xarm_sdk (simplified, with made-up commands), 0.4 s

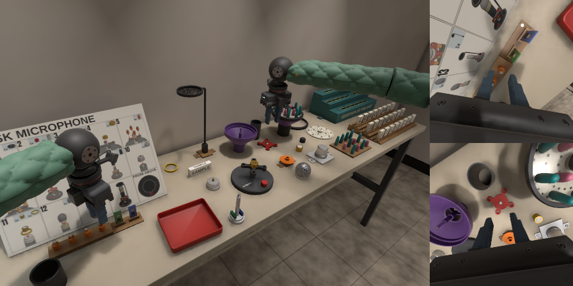R 897 -253 124, 0 0 -100, 6 -100 0, 33. L 620 400 69, 0 0 -100, -81 -58 0, 29. Camera 104 273 587, 80 -28 -54, -31 -95 4
right.set_servo_cartesian([896.8, -253.4, 124.2, 179.8, -0.1, 3.2])
right.set_gripper_position(259)
left.set_servo_cartesian([620.4, 400.2, 69.2, 179.8, -0.1, -54.5])
left.set_gripper_position(223)

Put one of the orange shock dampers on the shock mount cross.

right.set_servo_cartesian([896.9, -253.3, 124.2, 179.8, -0.1, 3.2])
left.set_servo_cartesian([620.4, 400.3, 41.5, 179.7, -0.1, -54.5])
